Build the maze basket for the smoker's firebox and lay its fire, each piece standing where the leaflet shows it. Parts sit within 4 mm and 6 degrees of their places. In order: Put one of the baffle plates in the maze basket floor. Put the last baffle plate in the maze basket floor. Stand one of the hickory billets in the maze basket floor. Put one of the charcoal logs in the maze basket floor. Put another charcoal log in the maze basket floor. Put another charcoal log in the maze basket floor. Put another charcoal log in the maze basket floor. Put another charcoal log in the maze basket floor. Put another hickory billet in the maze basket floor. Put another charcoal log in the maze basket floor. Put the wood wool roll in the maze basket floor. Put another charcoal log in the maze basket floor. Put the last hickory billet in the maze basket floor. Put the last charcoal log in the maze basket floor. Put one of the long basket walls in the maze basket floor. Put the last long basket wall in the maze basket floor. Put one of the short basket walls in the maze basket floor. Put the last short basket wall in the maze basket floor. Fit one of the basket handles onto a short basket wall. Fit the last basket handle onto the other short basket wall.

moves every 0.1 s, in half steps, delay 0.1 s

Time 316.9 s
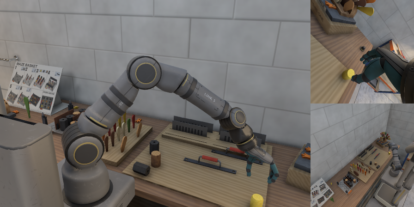C522 R584633419500600500591500458050t512508605i518570605m503571606e491547422

R503546472
R504568481
R502582492502502499500
R502584499t500503500i500497500m500497500
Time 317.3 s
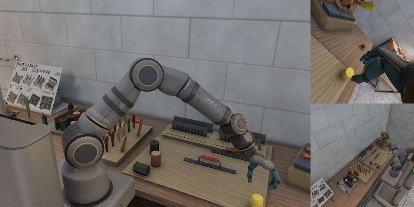C522 R585638416500600500590500457050t512508605i518570605m503571606e493549421

R500572500t500505500i500495500m500495500
R500558500m500495500
R500536500t500504500i500495500m500495500
Rt500504500i500495500m500494500
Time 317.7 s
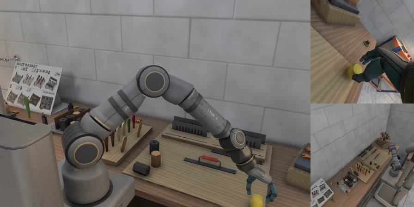C522 R585650415500600500590500457042t512512605i518566605m503567606e497555425

Rt500504500i500495500m500494500
Rt500505500i500495500m500494500
Rt500500499i500497500m500499500
Rt501505499m500499499
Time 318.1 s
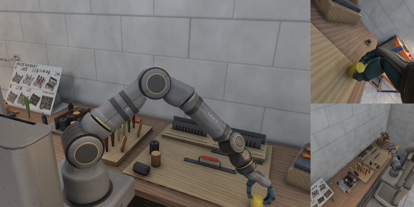C522 R585652415500600500590500457034t512514605i518561606m503561606e498557426

R500498500t501510499i499495499m500497499
R500478500t501513498i499493499m500496499
R500452500i500493498m500496499
R500416500500498500500t501513497i500491498m500494498
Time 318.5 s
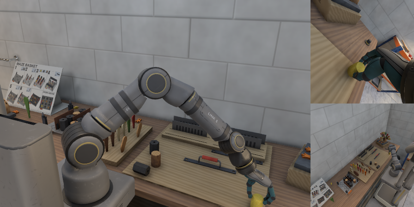C522 R585650415500600500590500457032t513516605i518561606m503561606e498555425

R498386501500492500500
R498362501500482500500
R498348501498472501500
R498340501498464501500
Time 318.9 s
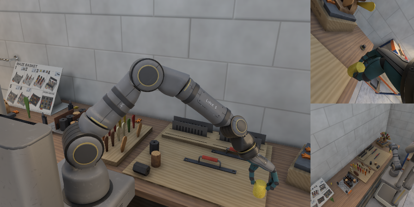C522 R585632415500600500593500463032t513516604i518560605m503560605e491546418

R495338503498460501500
R477348517500458500500
R453364535500456500500
R419400559500456500500t500513498m501495499
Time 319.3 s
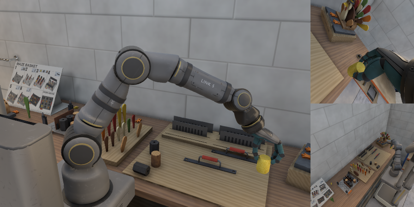C522 R582609417500600500599500483032t513516604i518560605m503560605e482538410

R395434577500456500500
R378468587500456500500
R369486593500456500500
R366498595498456501500
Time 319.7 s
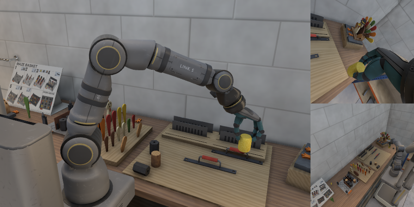C522 R566600429501600500600499507032t513516604i518560605m503560605e466531408

R366502595498456501500
R367502597499456503500
R367502597501456502500
R367502597501456502500
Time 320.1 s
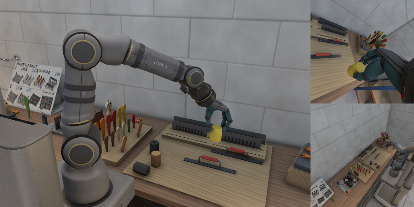C522 R548600441502600499596499526032t513516604i518560605m503560605e455529407

R367504597501456502500e420502487
R366504595499456503500
R366504595499456503500
R366504595499456503500
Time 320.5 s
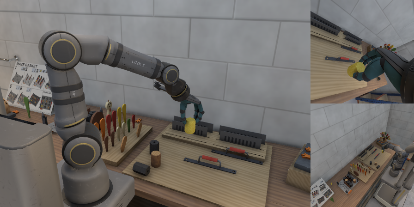C522 R528600456502600499588499548032t513516604i518560605m503560605e442529405

R366502595501456502500
R367502597501456502500
R367502597501456502500
R367502597499456503500
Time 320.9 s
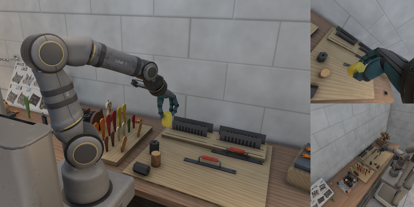C522 R508600470502600499575499567032t513516604i518560605m503560605e434531401

R367502597499456503500
R367500597499456503500
R366500595501456502500
R366502595501456502500
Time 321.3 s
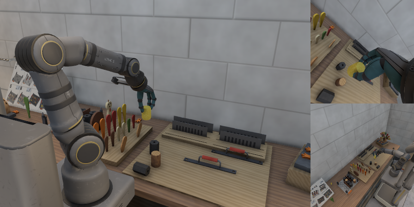C522 R488600484502600499558500582032t512516604i518560605m503560605e433531399

R366502595501456502500
R367502597501456502500
R367500597501456502500
R367500597501456502500
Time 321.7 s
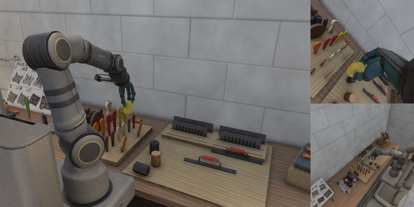C522 R466600500502600499535500594032t512516604i518560605m503560605e438530403

R367500597501456502500
R367500597502456503500
R367500597502456503500
R367498597502456503500
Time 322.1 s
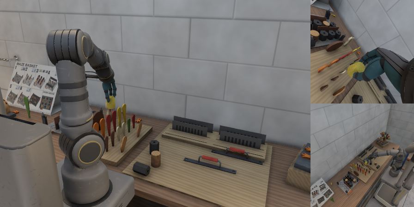C522 R448601513503600499515500599032t512516604i518560605m503560605e446529410

R367498597501456502500
R375500594501456502500e559552626
R382502587501458502500e537558621
R401504575501460502500
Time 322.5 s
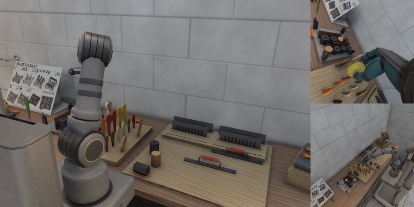C522 R426600529502600500489501599032t512516605i518560605m503560605e460536432

R420502561501466502500
R448504541501476502500
R472502523
hold
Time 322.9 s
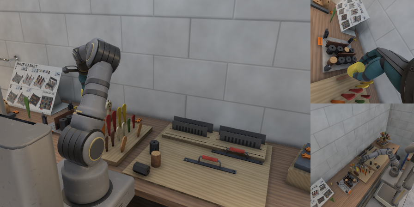C522 R416600536502600500475500597032t512516605i518560605m503560605e461542441

hold
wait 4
R503500498
R505500497
hold
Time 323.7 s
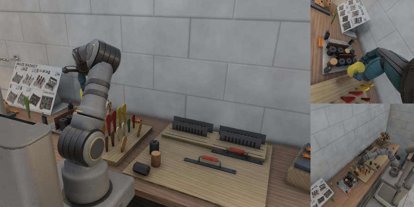C522 R415601537501600500474500596032t512516604i518560605m503560605e461543443

hold
hold
hold
B500503500
B500512500
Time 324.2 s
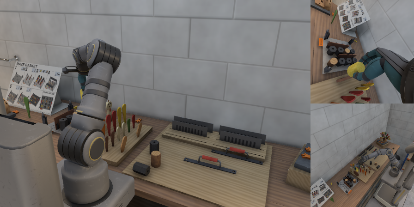C522 R416601536501600500474500596032t512516604i518560605m503560605e461542443

B500526499
R497500502 B500540499
B500552499
B500560499
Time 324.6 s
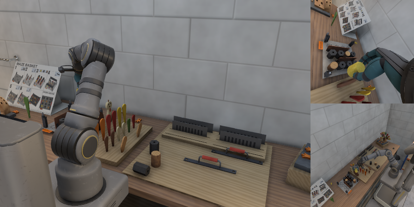C522 R406601541501600501474500597032t512516605i518560605m503560605e448542448

B500566499
B500567499
B500566498
B500561498
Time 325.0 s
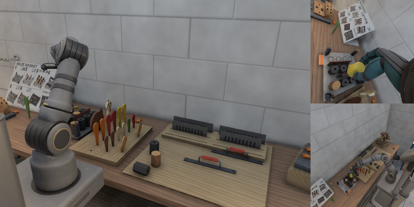C522 R382601552501600500474500597032t512516605i518560605m503560605e424542459

B500553499
B500542499
B500529499
B500515500
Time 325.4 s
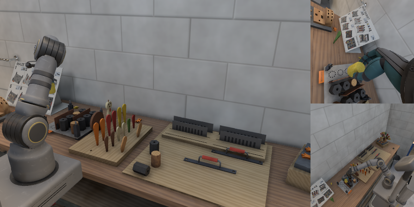C522 R365601561502600500475500597032t512516604i518560605m503560605e408542467

hold
hold
hold
hold
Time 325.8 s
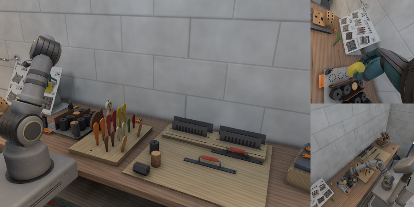C522 R363600561501600501475500597032t512516605i518560605m503560605e407542467

hold
hold
R502524499
R499552498498500501500
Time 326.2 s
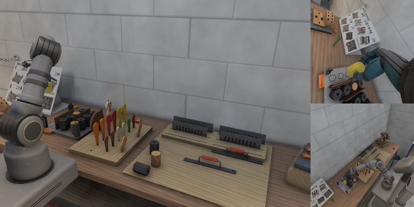C522 R363601561501600500474500597032t512516604i518560605m503560605e407542467

R499588498497500502500
R499612498497498502500
R500622500497498502500
R502622499497498502500
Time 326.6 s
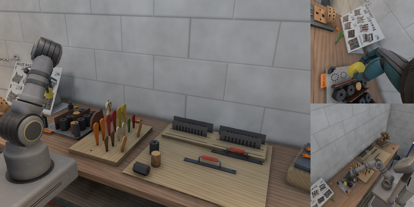C522 R362613561501600499474501597032t512516605i518560605m503560605e407545471

R502606499497498502500
R502588499498500504500
R502558499
hold
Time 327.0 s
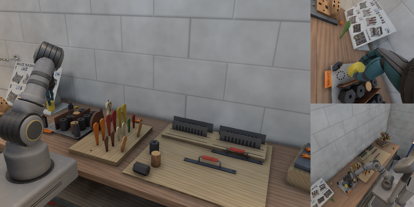C522 R362629561499600497473503596032t512516605i518560605m503560605e406549475

hold
hold
R502500499
hold
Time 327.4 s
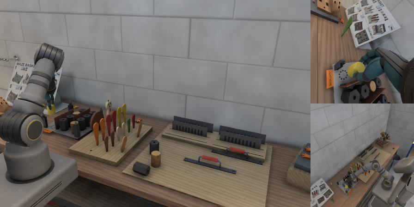C522 R362632561499600497474502596032t512516605i518560605m503560605e406550476

R502500499
R503512501
R504528502497500499500
R504548502
R503562501
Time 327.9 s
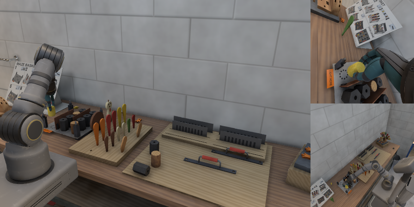C522 R362635561499600496474503596032t512516605i518560605m503560605e405551477

R502570499e490526525
R502570499
R502562499
R502552499
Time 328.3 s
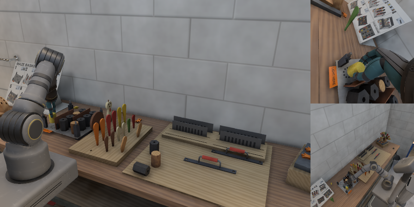C522 R362646561499600496474504596032t512516605i518560605m503560605e404555481

R502538499
R502526499t500509499i500494499m500496499
Rt500503500i500498500m500499500
Rt500499500i500501500m500501500
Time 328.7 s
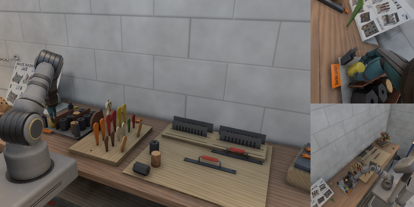C522 R362651561499600496474504596033t512515605i518560605m503560605e402557483

Ri500502500m500502500
Rt500499500i500503500m500502500
Rt500498500i500503500m500503500
Rt500496500i500504500m500504500
Rt500497500m500504500
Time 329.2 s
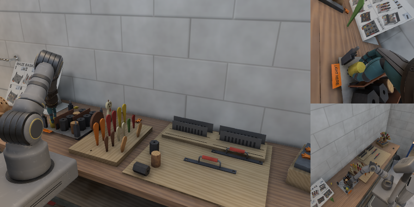C522 R362651561499600496474504596038t512513605i518564605m503563606e402557483

Rt500499500
hold
Rt500501500i499501500
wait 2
R502476499
R502450499500502500500t500498500i500503500m500503500
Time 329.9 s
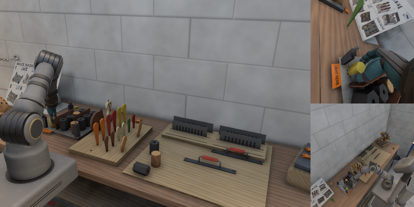C522 R362651561499600496474504596043t512512605i517567605m503567606e402557483

R502412499500512500500t500496500i500504500m500504500
R502384499500524500500
R508362497500538500500
R520358490500546500500
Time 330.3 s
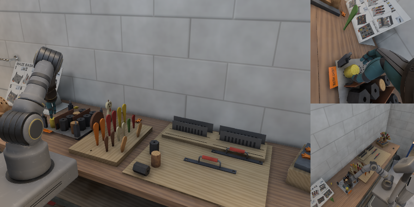C522 R363639561499600496480504598049t512509605i517570605m503570606e402550477

R555382474500552500500
R592420458501554497500
R625458444501556497500
R643480437499556498500e507454425
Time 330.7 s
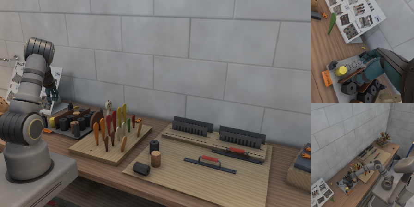C522 R368623559498600497503503600050t512508605i517570605m503570606e400542469

R651492435499558498500e507462429
R652498434499558498500e506470435
R651500432499558498500e503474441
R651500432499556498500
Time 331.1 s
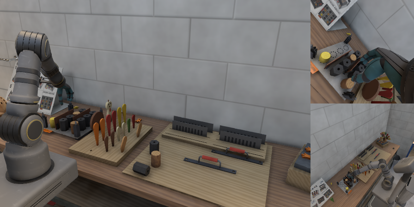C522 R392620548498600498536503593050t512508605i517570605m503570606e401535455

R650500430499556498500
R651500432499556498500
R651500432499556498500
R651500432499556498500
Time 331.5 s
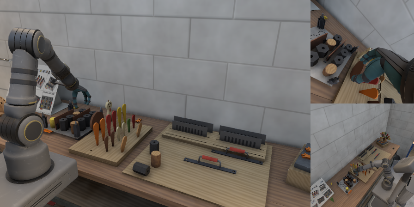C522 R412620539498600498558503581050t512508605i517570605m503570606e401532450

R650500430499556498500
R648500431499556498500
R648500431501556497500
R649500433501558497500
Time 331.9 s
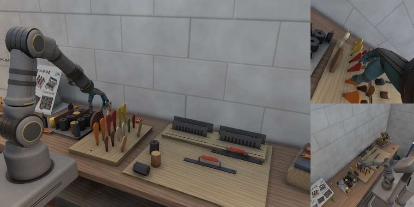C522 R437621527498600498582503558050t512508605i517570605m503570606e403532446

R649500433501558497500
R649500433499556498500
R651500432499556498500
R650500430499556498500
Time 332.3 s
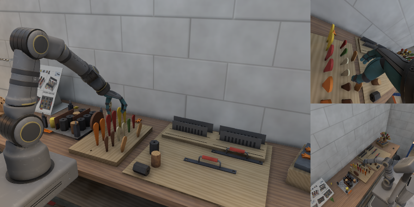C522 R457621519498600499594502534050t512508605i517570605m503570606e406532447

R648502431501556497500
R648508431501556497500
R645520434501556497500
R638536438499556498500e573544536
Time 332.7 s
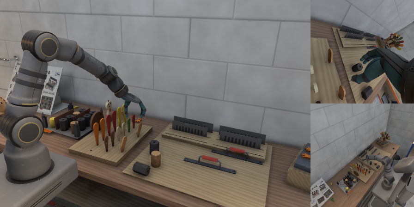C522 R479621508499600500600501506050t512508605i517570605m503570606e413535450

R613564450499556498500
R579588464501556497500
R544598479501552497500
R518590491501546497500
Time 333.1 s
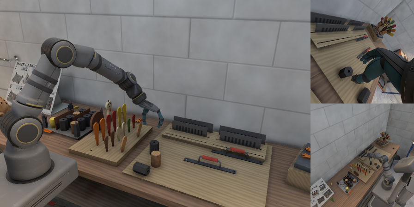C522 R499631499499600500596501473050t512508605i517570605m503570606e425544459

R507564496501532497500
hold
hold
hold
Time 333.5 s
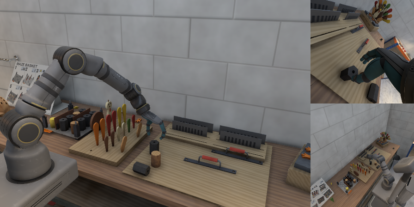C522 R501640499500600500590500457050t512508605i517570605m503570606e428549463

hold
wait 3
R498500504
hold
hold
